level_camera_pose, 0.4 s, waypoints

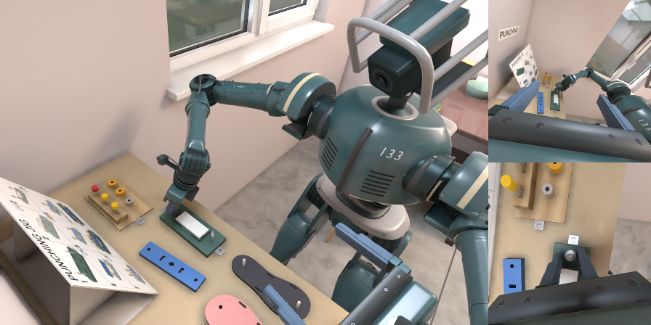R -144 730 623, -32 94 11, 32 0 95, 32. L 113 338 208, -57 18 80, 76 -27 60, 110. Base. Camera 782, 6 66 75, 100 -9 0
R464683406468594511532500595032 L528585302443518580576473560110 B500500500

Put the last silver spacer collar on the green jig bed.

R451670409467594503507500600038
